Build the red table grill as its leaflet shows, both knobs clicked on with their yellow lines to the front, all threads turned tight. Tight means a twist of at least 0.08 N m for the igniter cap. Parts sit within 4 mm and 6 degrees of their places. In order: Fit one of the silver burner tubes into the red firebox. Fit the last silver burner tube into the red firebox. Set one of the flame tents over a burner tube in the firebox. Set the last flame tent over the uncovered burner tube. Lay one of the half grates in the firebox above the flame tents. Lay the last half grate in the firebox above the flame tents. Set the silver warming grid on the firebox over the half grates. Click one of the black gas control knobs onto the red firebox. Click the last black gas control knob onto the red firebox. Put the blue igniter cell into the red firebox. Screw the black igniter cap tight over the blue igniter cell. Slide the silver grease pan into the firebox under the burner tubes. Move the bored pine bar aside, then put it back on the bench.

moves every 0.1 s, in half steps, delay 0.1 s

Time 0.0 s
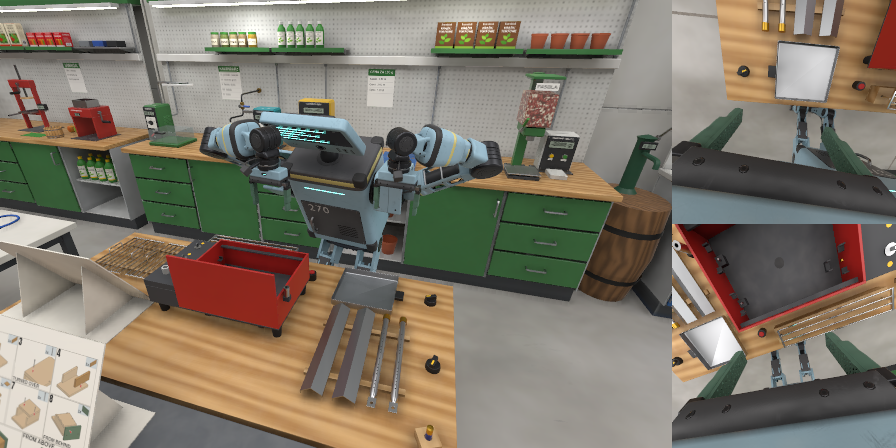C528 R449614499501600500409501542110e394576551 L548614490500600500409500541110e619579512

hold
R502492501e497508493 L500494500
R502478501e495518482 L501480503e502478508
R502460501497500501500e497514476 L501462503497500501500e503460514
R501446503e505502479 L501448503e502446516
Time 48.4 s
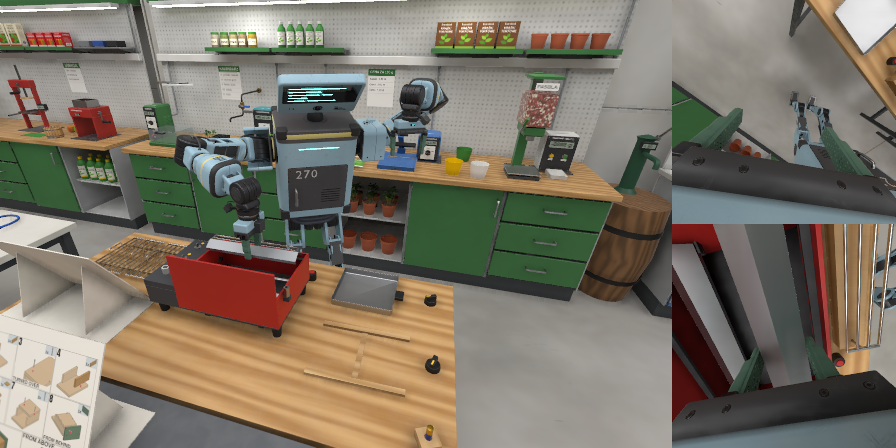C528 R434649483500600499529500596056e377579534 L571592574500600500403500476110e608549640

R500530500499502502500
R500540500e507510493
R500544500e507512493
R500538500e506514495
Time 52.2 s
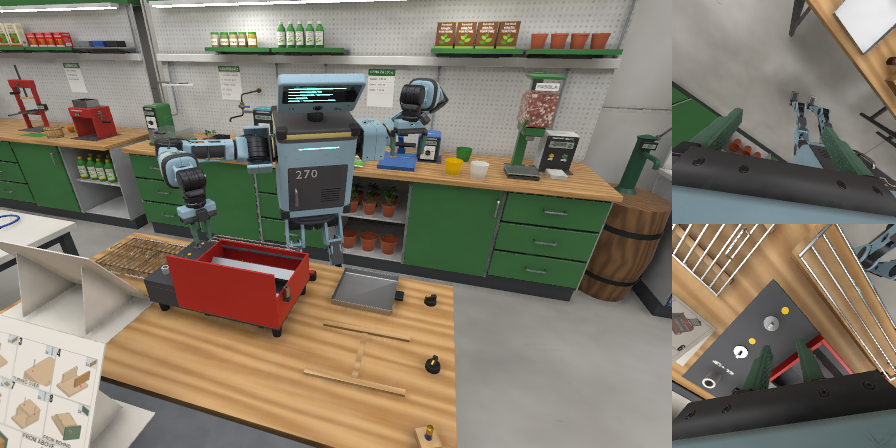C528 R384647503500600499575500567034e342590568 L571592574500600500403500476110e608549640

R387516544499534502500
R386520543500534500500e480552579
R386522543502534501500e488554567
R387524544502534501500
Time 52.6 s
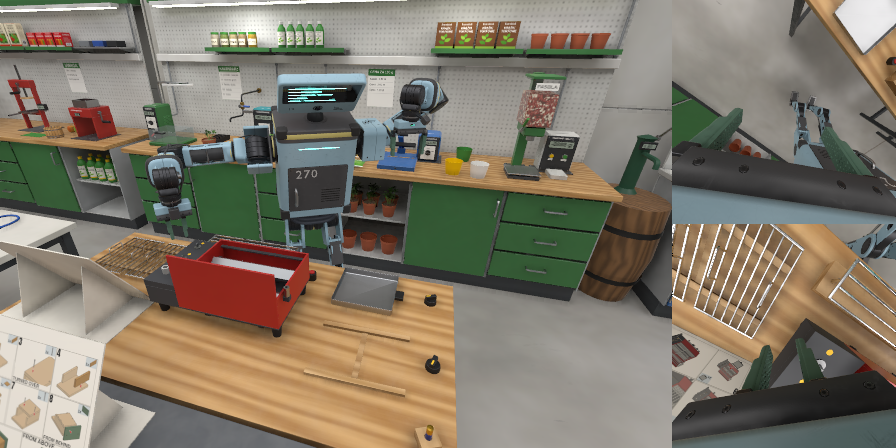C528 R359651512500600499589500545034e336601586 L571592574500600500403500476110e608549640

R389526543499534502500
R386530543499534502500
R389532543502534501500e502528540
R389536543502534501500
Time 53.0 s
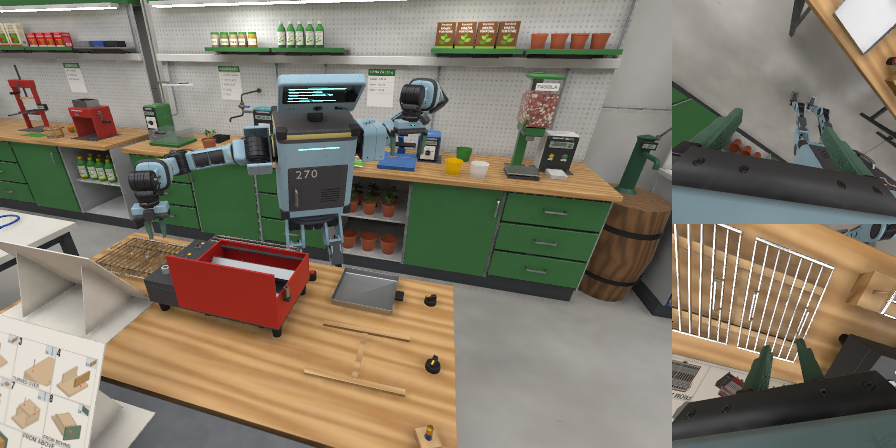C528 R334656522500600499598500521034e334610599 L571592574500600500403500476110e608549640

R390540541499534502500
R393544541499534502500e502510516
R395548540499534502500e501510503
R406552535499532502500e501508496
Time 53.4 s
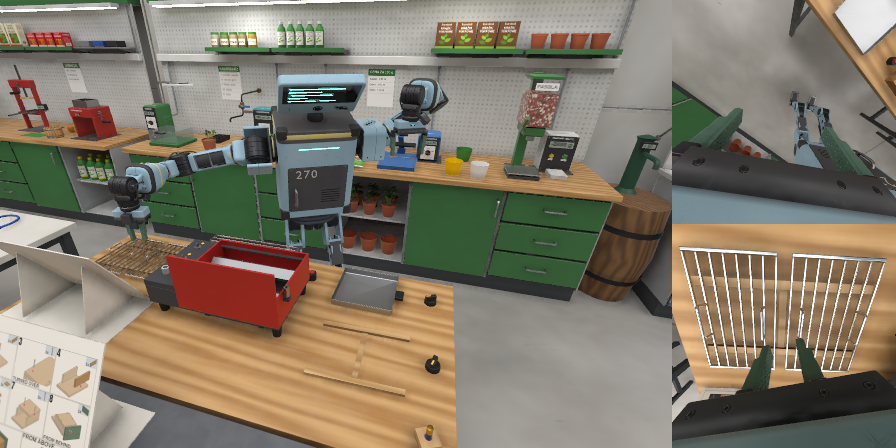C528 R311665532500600500600500495034e335614605 L571592574500600500403500476110e608549640

R421554531501530503500
R446542519501522503500
R467528509499514502500
R486514503
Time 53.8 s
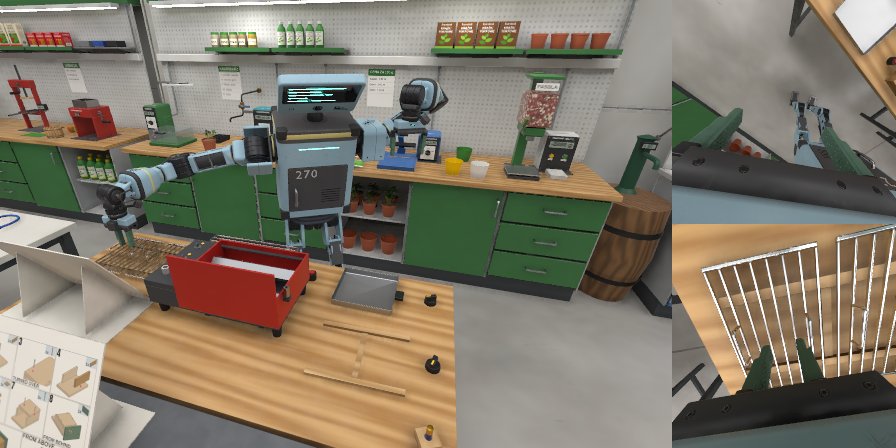C528 R294676539500600500596500474034e335615604 L571592574500600500403500476110e608549640

R496504499
hold
hold
hold
hold
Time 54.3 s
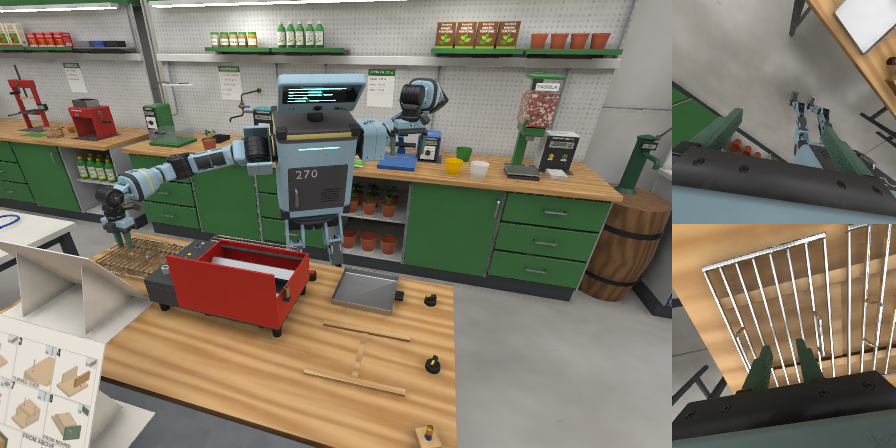C528 R292678539499600500596501471034e335615603 L571592574500600500403500476110e608549640

R499506502
R499512502
R499522502501500498500
R499528502
R499532502e503512495
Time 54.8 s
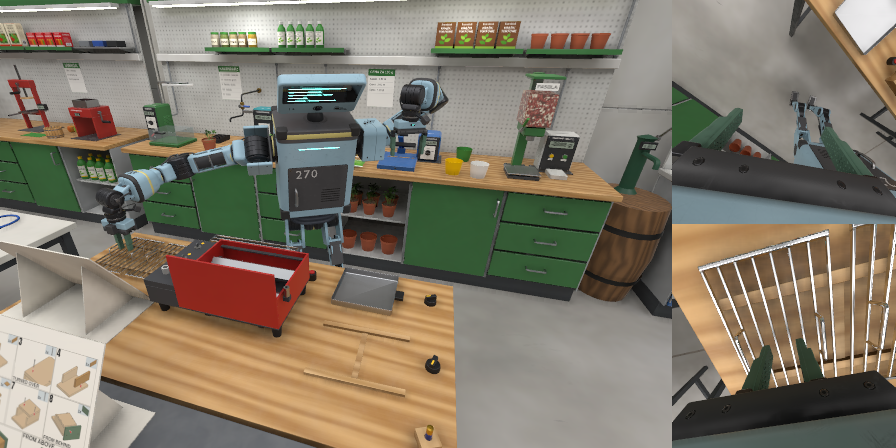C528 R292680539500600500596500471034e335615602 L571592574500600500403500476110e608549640

R499530502
R500524500
R500516500
hold
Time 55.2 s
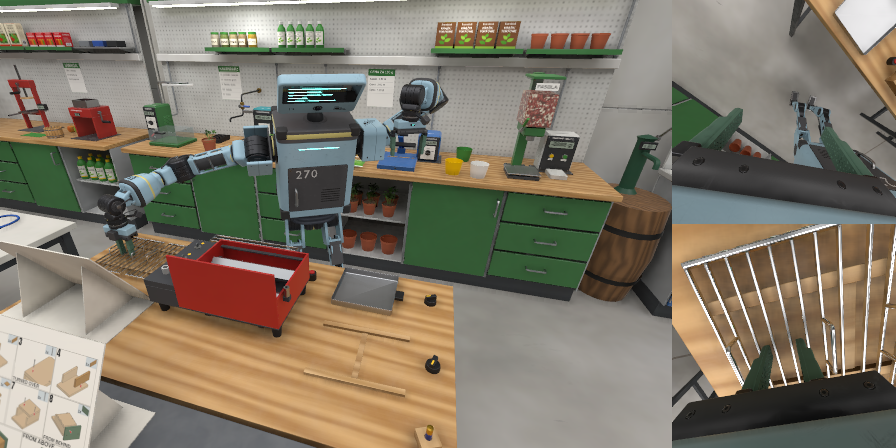C528 R291687540500600500596500471034e336616601 L571592574500600500403500476110e608549640

hold
R500500500500500500466
hold
hold
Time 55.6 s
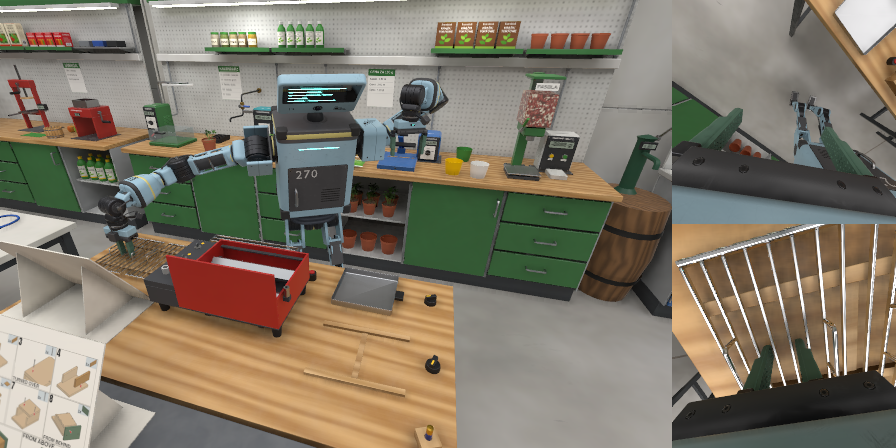C528 R291687540500600500596500471025e336617601 L571592574500600500403500476110e608549640

hold
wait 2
R500486500
R503468499
R519446494
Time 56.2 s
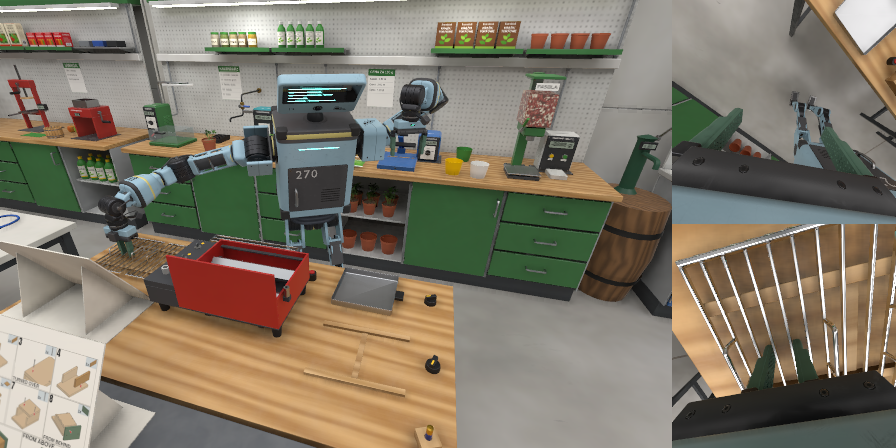C528 R291687540500600500596500471025e336616601 L571592574500600500403500476110e608549640

R539430485e498496518
R566424475e499500516
R588428463e499496509
R599436458e498492499
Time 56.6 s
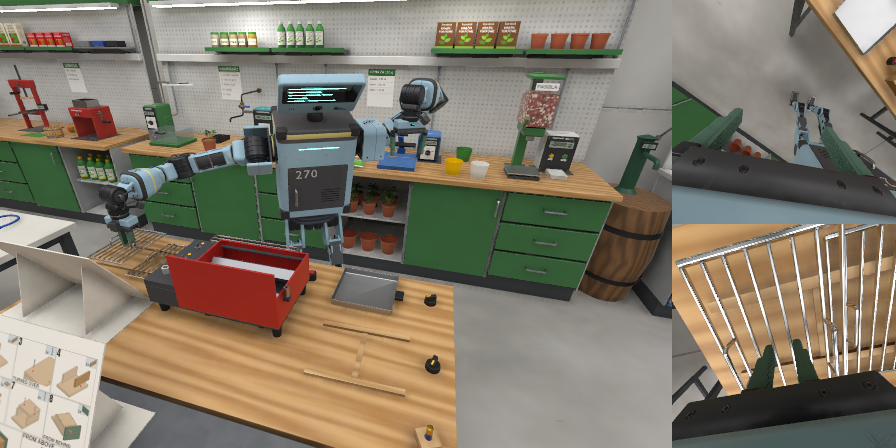C528 R299673537500600500596500471025e335615605 L571592574500600500403500476110e608549640

R603440456e497488486
R606446454e498488474
R609450451e498482464
R610454449e499478456
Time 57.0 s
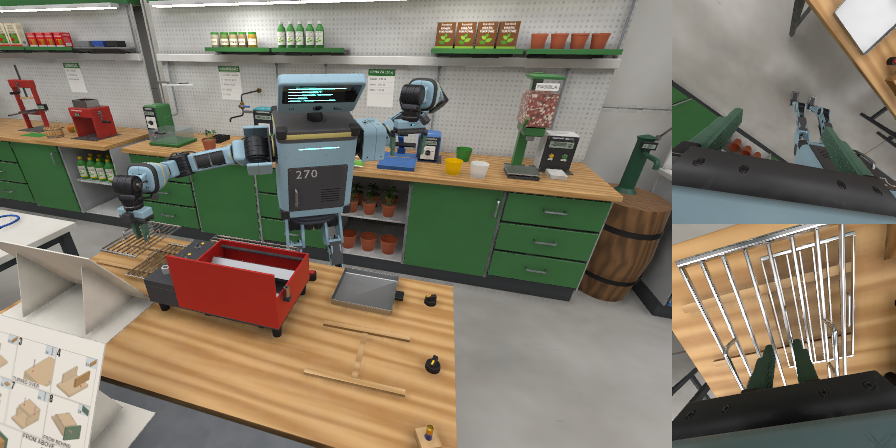C528 R321661527499600500596501471025e335613603 L571592574500600500403500476110e608549640

R610456449
R609458446500500500500
R609464446
R609466443
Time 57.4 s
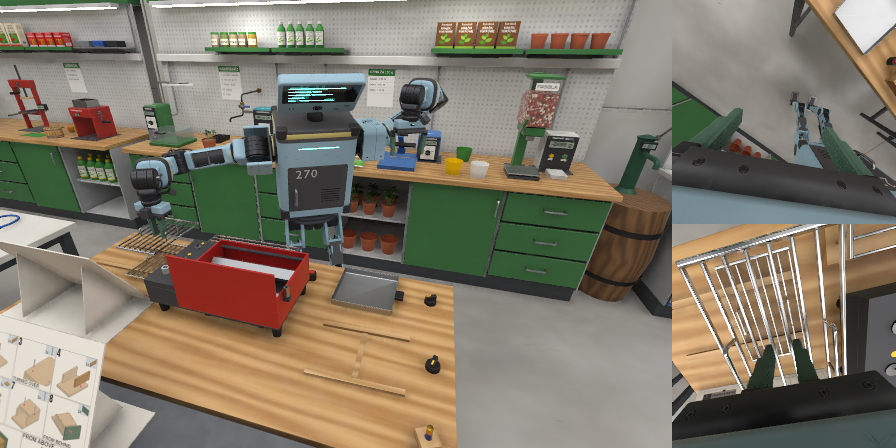C528 R344652516499600500596501471025e335606592 L571592574500600500403501476110e608549640

R610468442
R608472441
R609476439
R608480438
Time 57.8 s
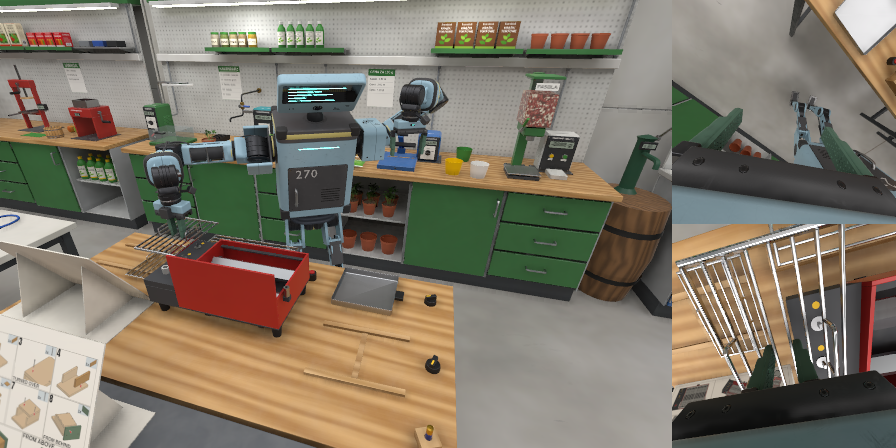C528 R368646504499600501596501471025e339594575 L571592574501600500403501476110e608549640

R607484435
R605490431
R605496431
R597506436
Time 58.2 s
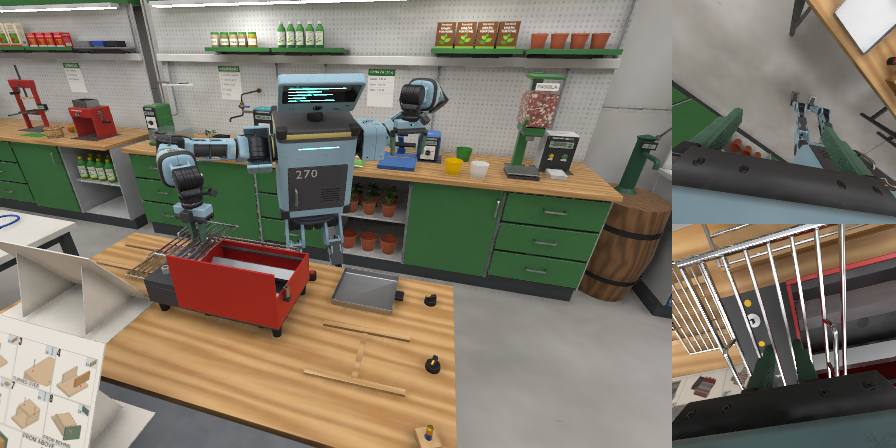C528 R391643490499600501596501471025e351583556 L571592574501600500403501476110e608549640

R584512444
R560512458
R535508473
R515504489
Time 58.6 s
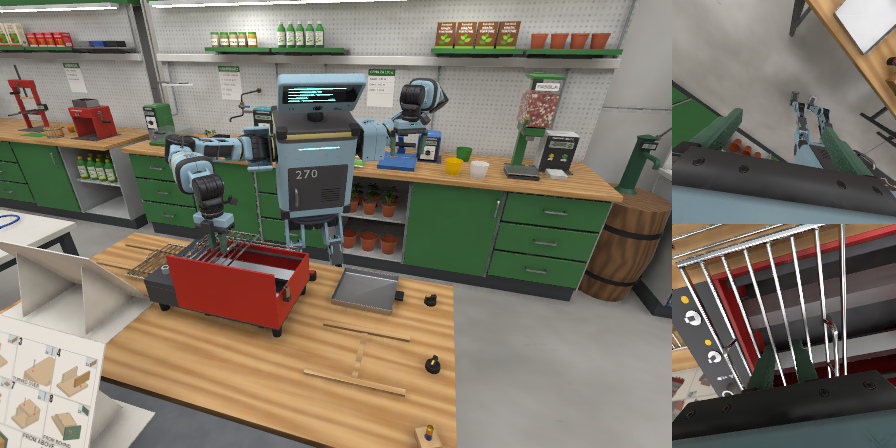C528 R409645479500600501596501471025e366581542 L571592574500600500403501476110e608549640

hold
hold
hold
R499500497
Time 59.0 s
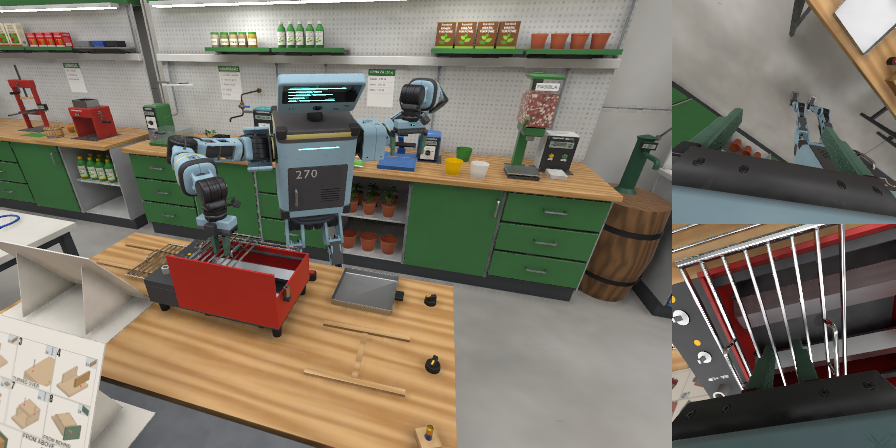C528 R411646477500600500596500471025e367581540 L571592574500600500403500476110e608549640

R499504494
R500510490
R499514487
R500518490
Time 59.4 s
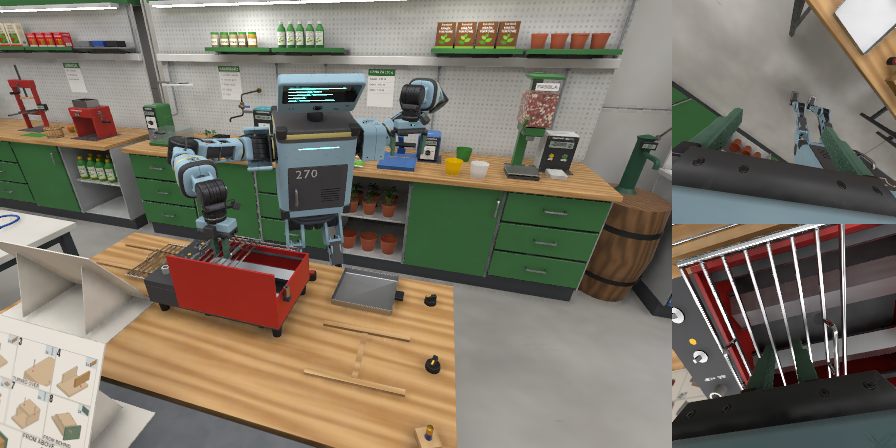C528 R411648476500600500596500471025e368582539 L571592574500600500403500476110e608549640

R500520493e505502496
R499522497498500499500e502502497
R500520500
R500518500
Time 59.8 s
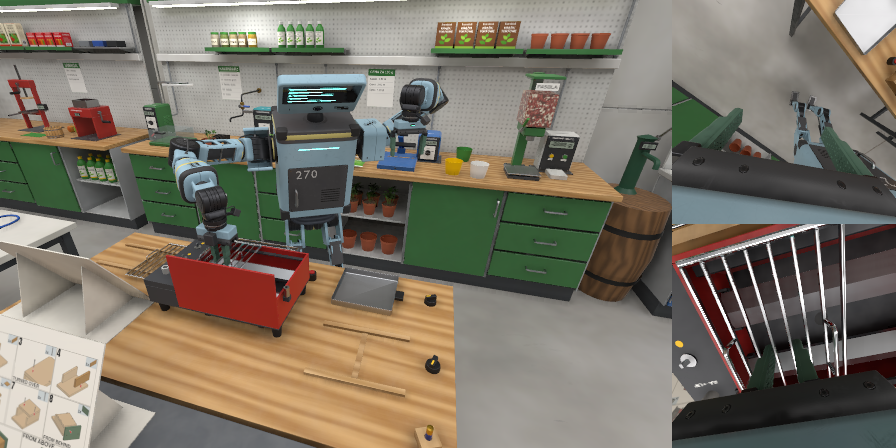C528 R411653474500600500596500471025e370583538 L571592574500600500403500476110e608550640

R500520500
R500516500
R500510500500500500510
R500504500500500500509
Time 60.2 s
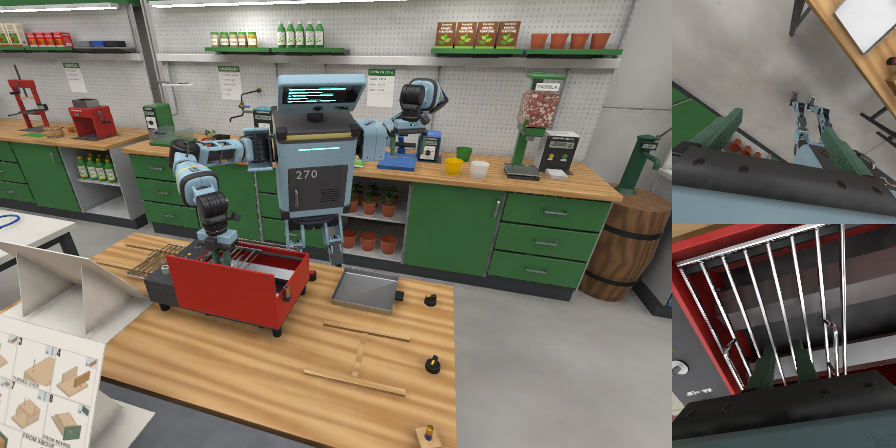C528 R411656474500600500596500471025e370584538 L571592574500600500403500476110e608550640

hold
hold
hold
hold
R500486500
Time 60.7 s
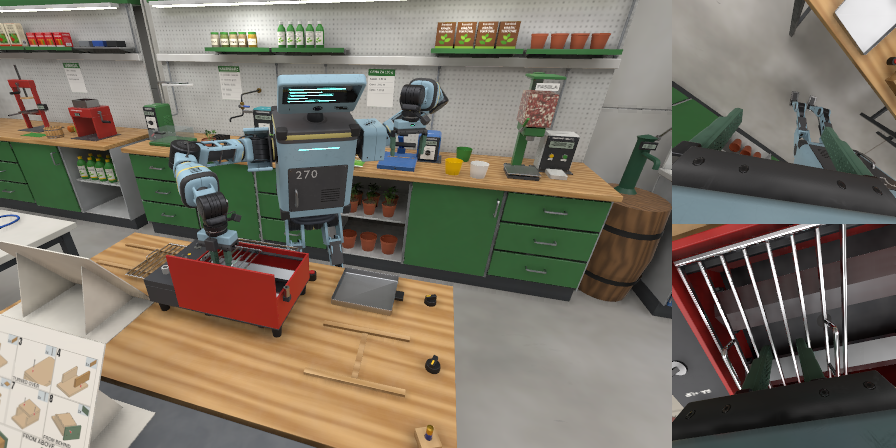C528 R411657474500600500596500471034e370585538 L571592574500600500403500476110e608550640

R499470502
R495452504
R483440510
R456438528
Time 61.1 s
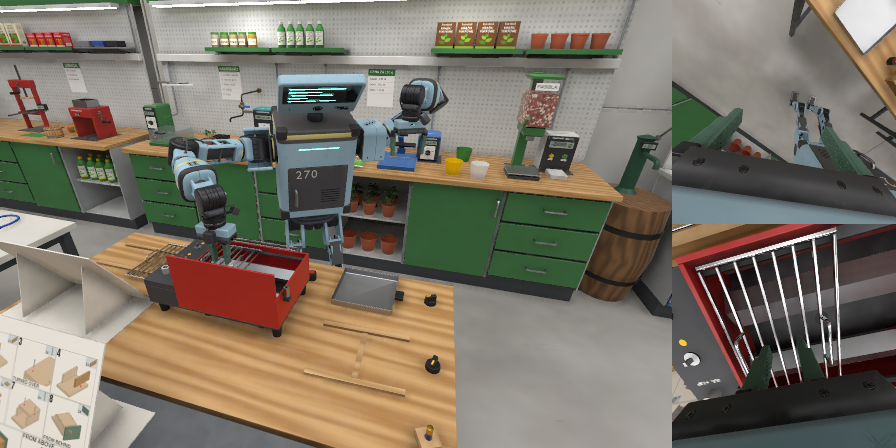C528 R410649475500600500596500471034e369583539 L571592574500600500403500476110e608550640

R430448546
R412470558
R404490563
R401508563e433526578
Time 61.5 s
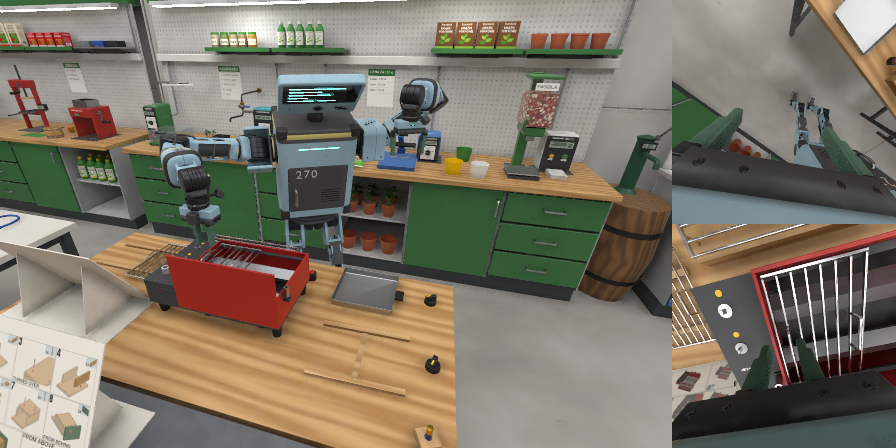C528 R394640485500600499596499471034e357581550 L571592574500600500403500476110e608550640

R402520562
R405530561503500499500
R407538562
R411544560
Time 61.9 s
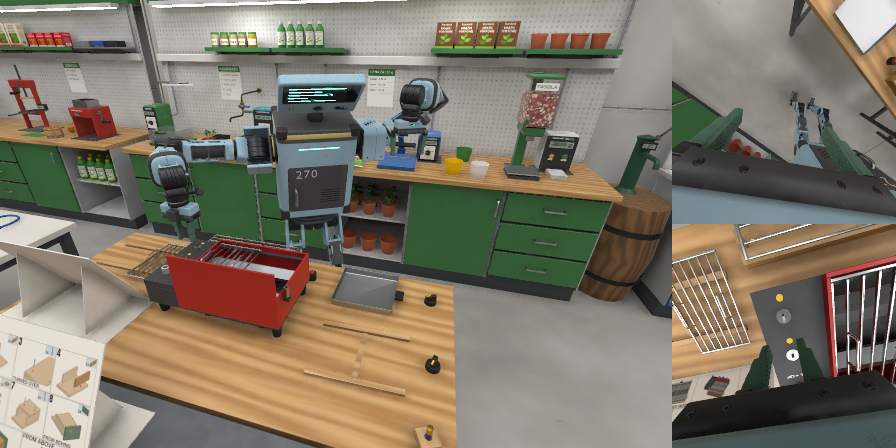C528 R373645499501600500596499471034e343589567 L571592574500600500403500476110e608550640

R412550558
R415558558
R419564559
R425568557e489544573
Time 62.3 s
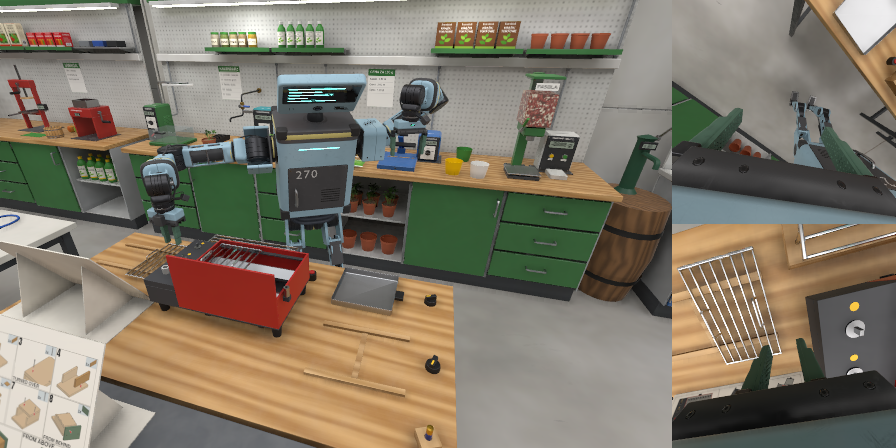C528 R354657511501600501596500471034e336600584 L571592574500600500403500476110e608550640

R430570556e494540566
R437570549e498534557
R447564542e500522543
R464548528
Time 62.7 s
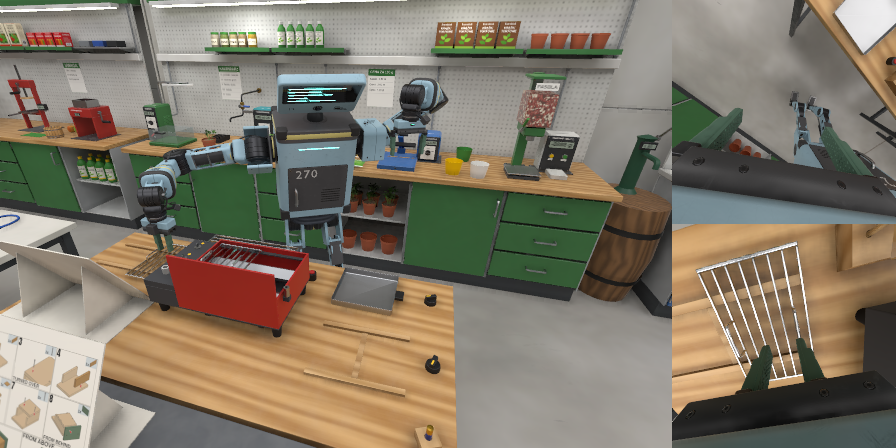C528 R339672523501600501596500471034e334609598 L571592574500600500403500476110e608549640

R480530518
R492514509
hold
hold
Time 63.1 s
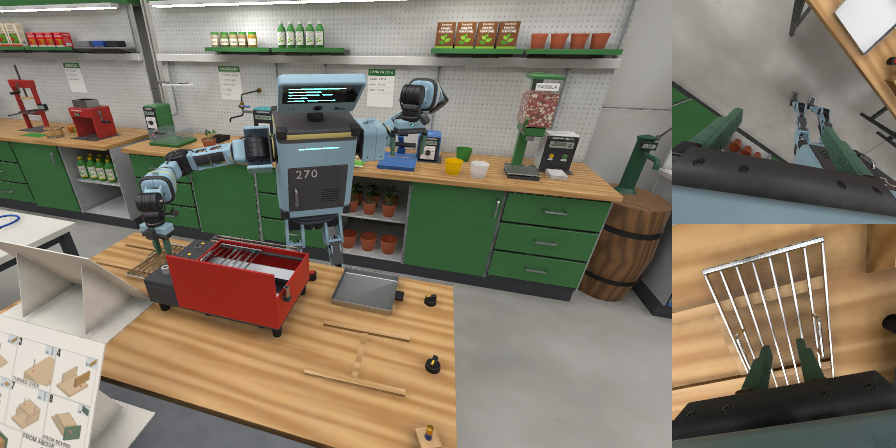C528 R335678526500600501596500471034e334610602 L571592574500600500403500476110e608549640

R498506499
R497512501
R496522502
R496530502e497484493
R499532502e497476491
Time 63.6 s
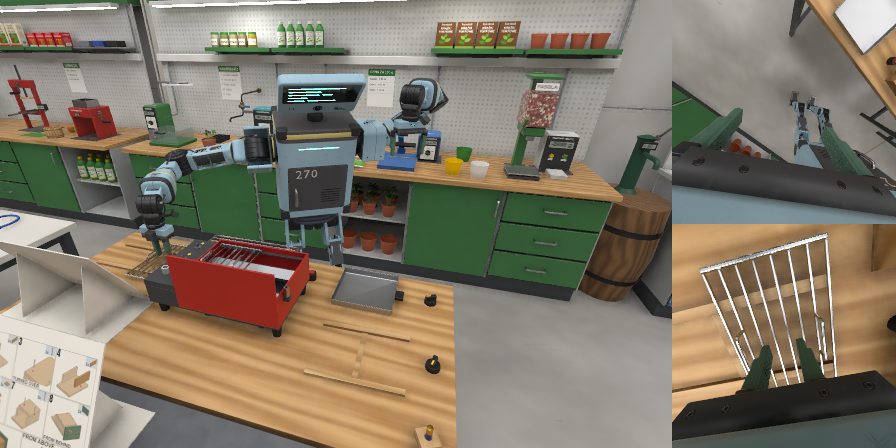C528 R335680527500600501596500471034e334610602 L571592574500600500403500476110e608549640

R500530500e497478491
R500524500e498486492
R500516500e499492494
Re499494497
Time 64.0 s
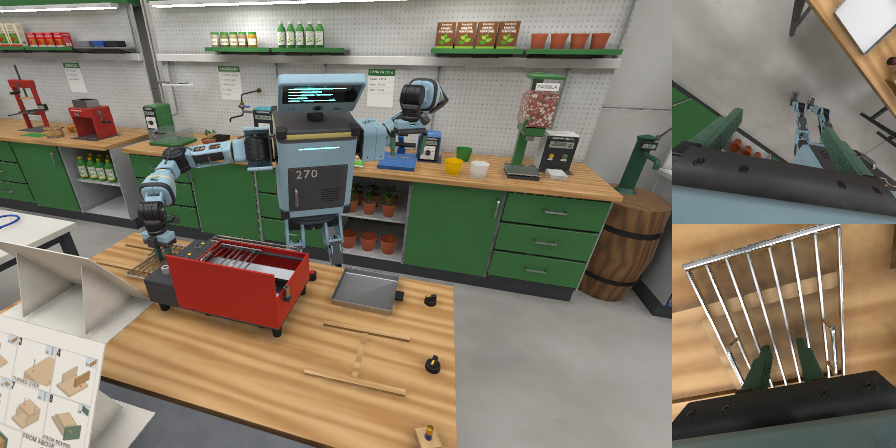C528 R334687527500600501596500471034e334606599 L571592574500600500403500476110e608549640

R500502500
hold
R500502500500502500466
hold
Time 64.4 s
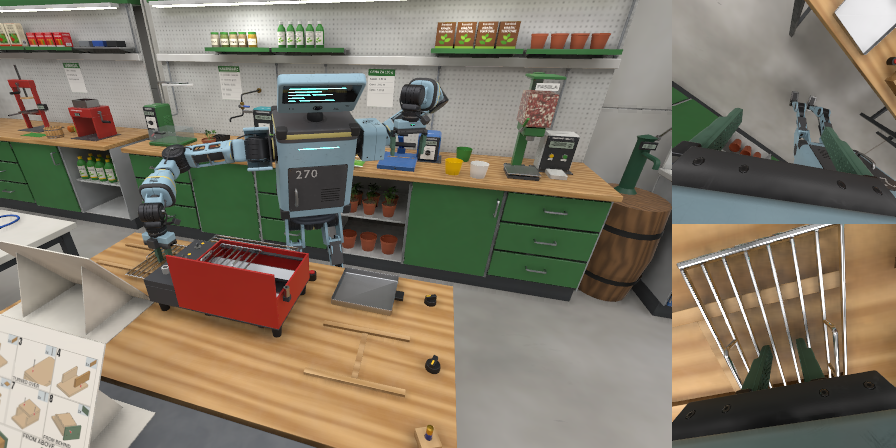C528 R334688527500600501596500471034e334605599 L571592574500600500403500476110e608549640

hold
hold
hold
hold
R500486500
